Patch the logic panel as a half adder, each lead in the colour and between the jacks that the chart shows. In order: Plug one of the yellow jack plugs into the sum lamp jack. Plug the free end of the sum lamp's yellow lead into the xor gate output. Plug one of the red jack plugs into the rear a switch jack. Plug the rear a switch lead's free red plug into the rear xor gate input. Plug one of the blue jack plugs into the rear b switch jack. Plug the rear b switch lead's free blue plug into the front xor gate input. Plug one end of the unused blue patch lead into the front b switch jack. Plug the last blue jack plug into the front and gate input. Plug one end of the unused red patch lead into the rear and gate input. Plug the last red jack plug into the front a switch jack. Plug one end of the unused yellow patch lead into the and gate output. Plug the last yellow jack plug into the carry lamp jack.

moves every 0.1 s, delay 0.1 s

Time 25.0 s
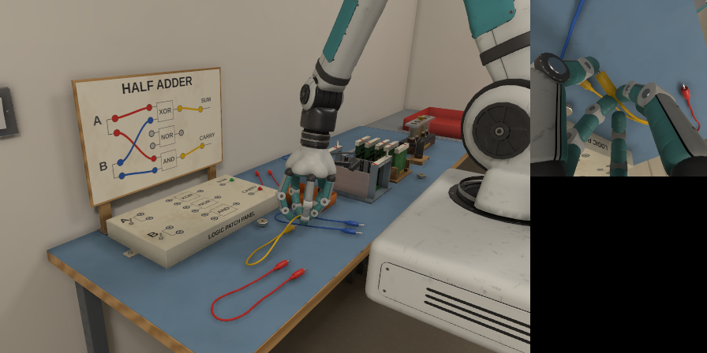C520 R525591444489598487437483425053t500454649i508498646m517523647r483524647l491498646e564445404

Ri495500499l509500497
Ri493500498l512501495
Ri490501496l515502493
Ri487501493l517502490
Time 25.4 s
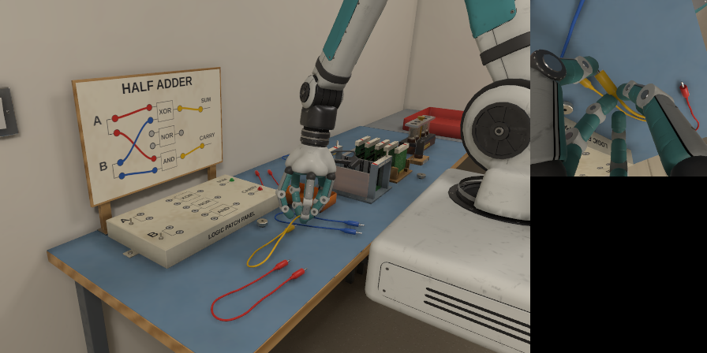C520 R525591444489598486437483425053t500453647i509498648m517523647r483524647l492497648e564445404

Ri485501491l518502489
hold
hold
Rt500508500i493501495m495493500r505493500l506502495
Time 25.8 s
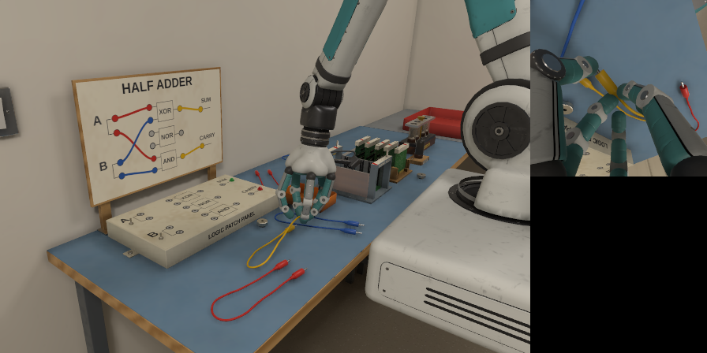C520 R525591444489598486437483425053t500453647i509498648m517523647r483524647l492498647e564445404

Rt500514505i488503492m494492501r506492501l509503494
Rt500514504r506492500
Rt500515503i489501493m494492500r506492500l509501494
Rt500518500i490500494m494492500r506492500
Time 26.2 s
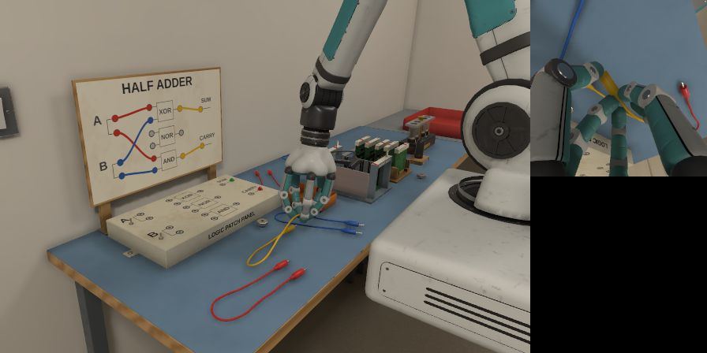C520 R525591444489598486437483425034t500465651i509500646m512516648r488516647l492500647e564445404

Rt500518499m494491499r506492499
Rt500521496i490501494m494491497r506491497
Rt500529487i491502494l509502494
hold
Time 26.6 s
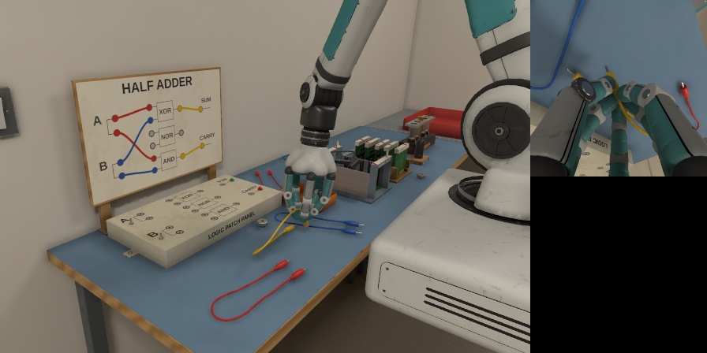C520 R525591444489598486437483425011t500485650i508498646m507511649r493511648l491498646e564445404

hold
Rt500514486m496494497r503493497l509499495
Rt500515483i491500495m494490494r505489494
Rl508500495
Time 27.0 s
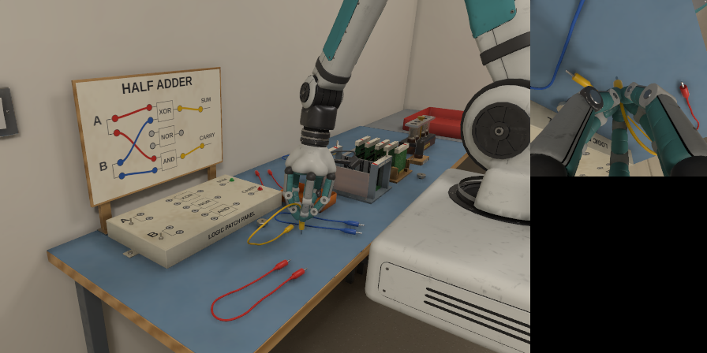C520 R525591444489598486437483425003t500496644i508501645m507511648r494511648l492501645e564445404

Rt500512489
Ri490501494m494489493
R501498500t500511491r506489494
R501495500501500500500
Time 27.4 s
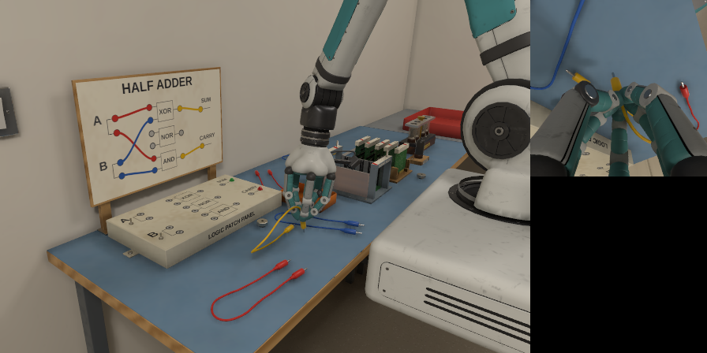C520 R525591444489598486437483425001t500497641i508501645m506510648r494510648l492501645e564445404

R501491500501500499500
R501486499501500499500
R501481500502500498500
R500476500503500498500
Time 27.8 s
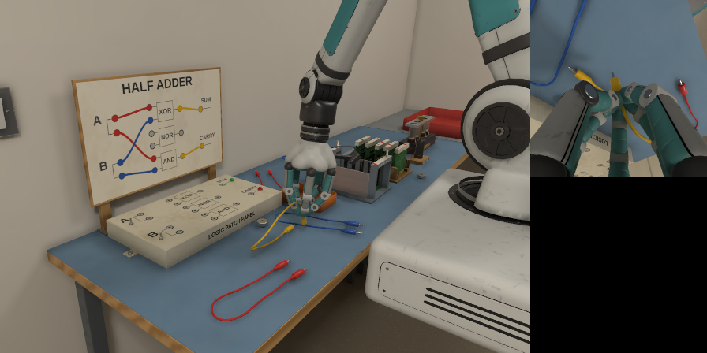C520 R525587444490599488436485424001t500497641i508501645m506510648r494510648l492500645e566443400

R499470500503500498500
R499464501504500499500
R498460503504501499500
R497455504505501499500
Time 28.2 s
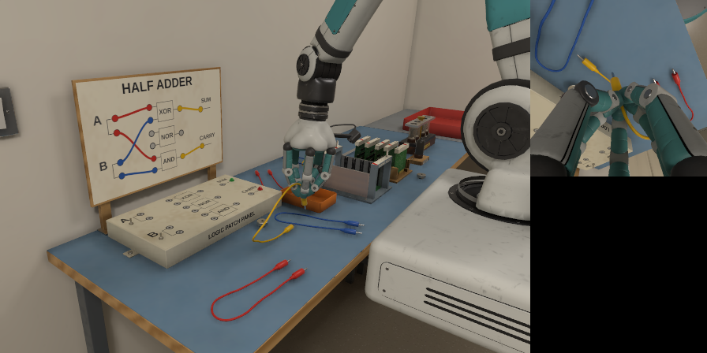C520 R524573445493600494436490424001t500497641i508501645m506510648r494510648l492500645e573439389

R496450505505501499500
R495444506505501500500
R494439507506501501500
R493436508506501501500
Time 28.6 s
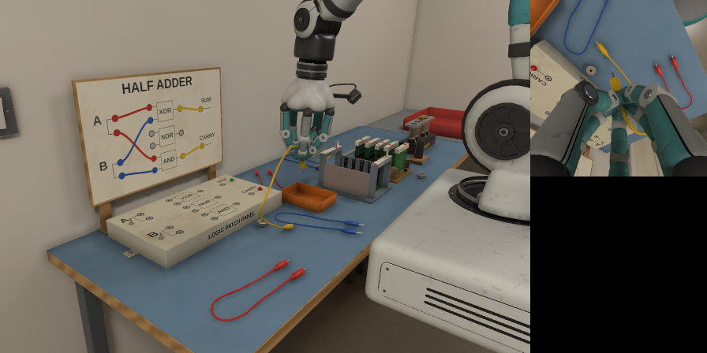C520 R522551447493600502435497424001t500497641i508501645m506510648r494510648l492500645e582437376

R492435509506502502500
R489436511506502503500
R485439511505502504500
R481445510504503504500
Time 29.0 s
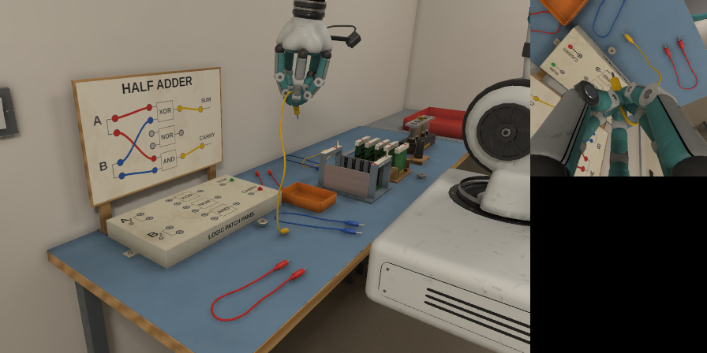C520 R518524451490599511433502426001t500497641i508501645m506510648r494510648l492500645e588437369

R477450509503503504500
R473456508503503504500
R469461507502504505500
R466466505501504504500
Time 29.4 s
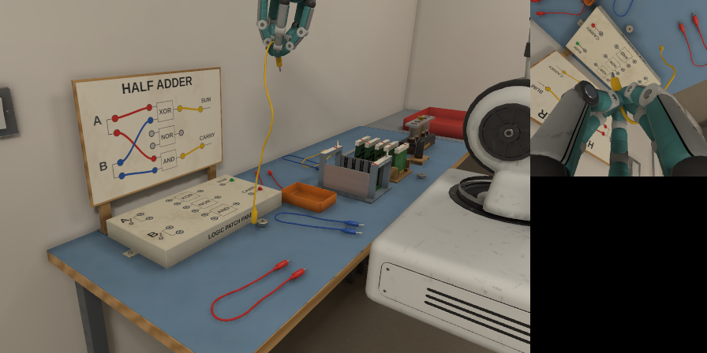C520 R507503455485597517429501429001t500497641i508501645m506510648r494510648l492500645e586437372

R464472504500504504500
R463480503499504503500
R464487502499504502500
R465495501498504501500
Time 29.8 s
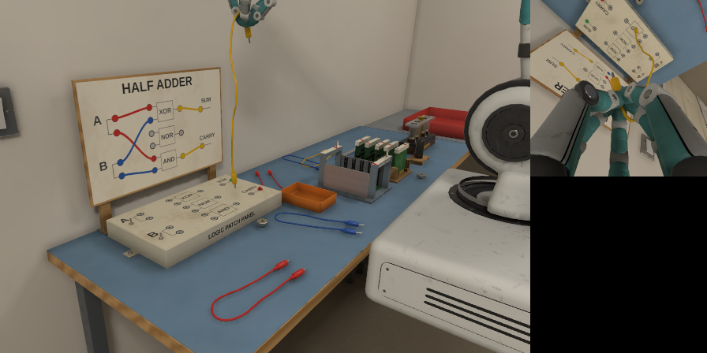C520 R491492456482597517425498434001t500497641i508501645m506510648r494510648l492500645e577437379

R467501500497504501500
R469508500497503500500
R472513499497503499500
R476518499496503499500
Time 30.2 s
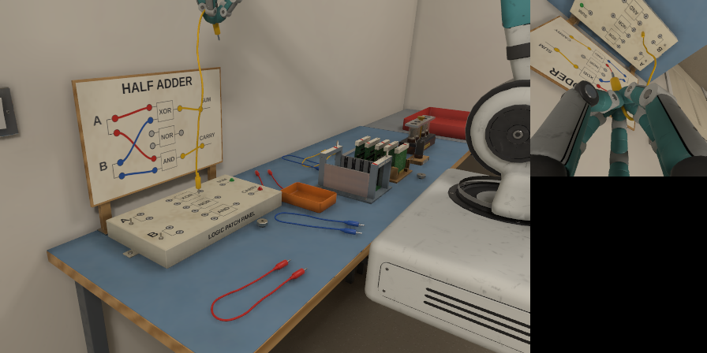C520 R476494456483597515421496438001t500497641i508501645m506510648r494510648l492500645e567440386

R480520500496503498500
R486522501496502497500
R491525502496501497500
R496527503497501497500
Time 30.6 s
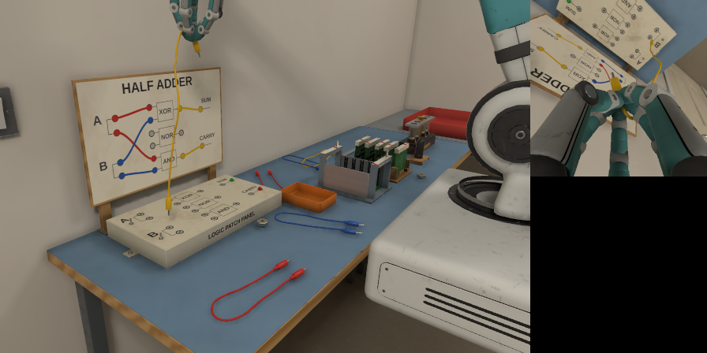C520 R468504456488599509419495441001t500497641i508501645m506510648r494510648l492500645e558443392

R499529505497501497500
R502531508497501497500
R504533512496501497500
R505533515496500498500
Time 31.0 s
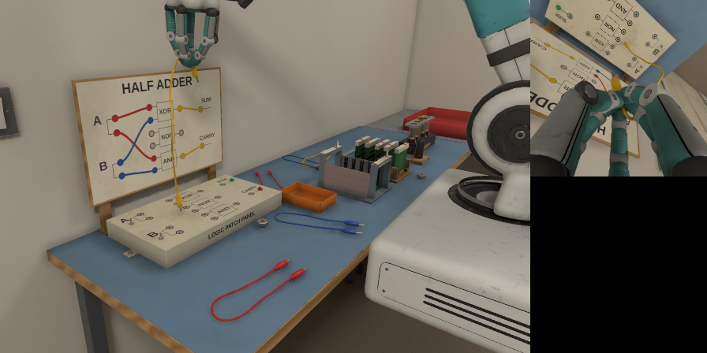C520 R467517459493600505418497443001t500497641i508501645m506510648r494510648l492500645e553446396

R506533519497500499500
R507534522497500500500
R508536524497500500500
R509536528497500501500
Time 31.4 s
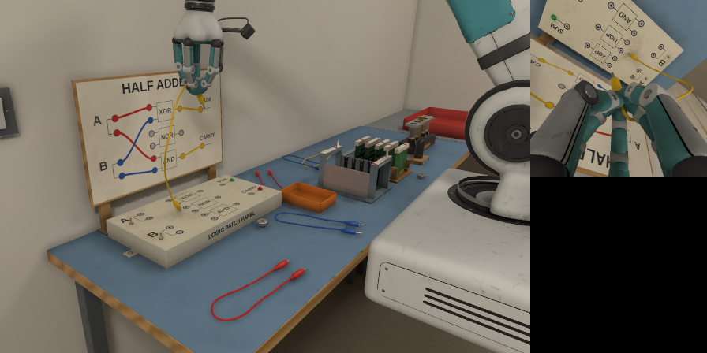C520 R469532467494600499418495443001t500497641i508501645m506510648r494510648l492500645e549451404

R509537531497501501500
R509538532497501502500
R509538531497500502500
R509537531498500503500
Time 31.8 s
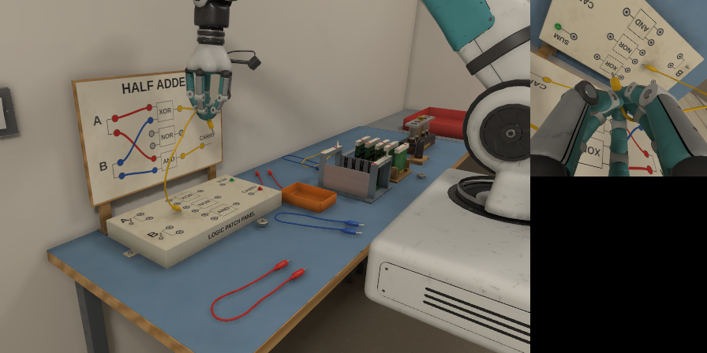C520 R472548480493600494418491444001t500497641i508501645m506510648r494510648l492500645e545459415

R509536529498500503500
R508533527499500503500
R507531524499500503500
R506527520499500502500
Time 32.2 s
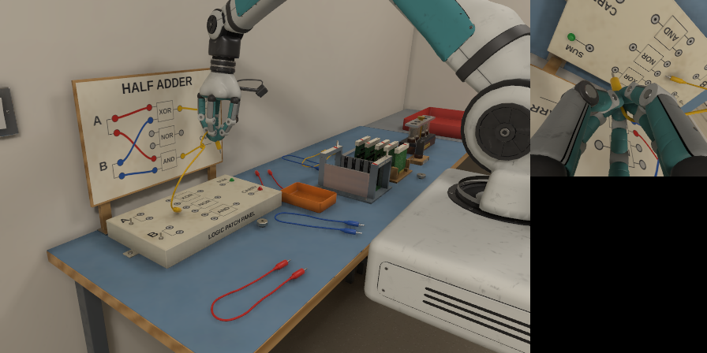C520 R475564492489599491418486444001t500497641i508501645m506510648r494510648l492500645e543467425

R505524517499500502500
R504521513
R503518509500500501500
R503514505500500501500
